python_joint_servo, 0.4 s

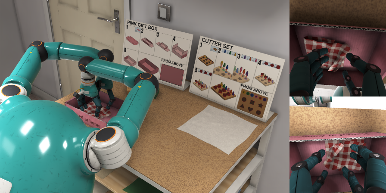R joints 128 19 -76 86 97 -87 7, 413 155 53, 1 4 -100, 4 100 4, 64, tips 0 -41 146, 12 40 147, -12 39 147. L joints 120 62 -80 103 -75 91 -25, 486 139 53, -12 3 -99, -4 -100 -3, 45, tips 0 30 145, 12 -32 146, -12 -31 146. Torso joints 342. Base. Camera -478 -737 897, 71 47 -53, 56 -83 0
right.servo_j([2.240, 0.330, -1.334, 1.500, 1.688, -1.517, 0.129])
right.gripper.move(0.064)
right.move_thumb(0.000, -0.041, 0.146)
right.move_index(0.012, 0.040, 0.147)
right.move_middle(-0.012, 0.039, 0.147)
left.servo_j([2.102, 1.088, -1.399, 1.797, -1.305, 1.590, -0.442])
left.gripper.move(0.045)
left.move_thumb(0.000, 0.030, 0.145)
left.move_index(0.012, -0.032, 0.146)
left.move_middle(-0.012, -0.031, 0.146)
torso.move(0.342)
base.move(0.000, 0.000, 0.000)

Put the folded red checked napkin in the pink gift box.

right.servo_j([2.239, 0.357, -1.333, 1.535, 1.676, -1.512, 0.137])
right.gripper.move(0.066)
right.move_index(0.012, 0.041, 0.147)
right.move_middle(-0.012, 0.041, 0.147)
left.servo_j([2.110, 1.057, -1.396, 1.792, -1.314, 1.585, -0.411])
left.gripper.move(0.044)
left.move_thumb(0.000, 0.032, 0.146)
left.move_index(0.012, -0.030, 0.146)
left.move_middle(-0.012, -0.030, 0.147)
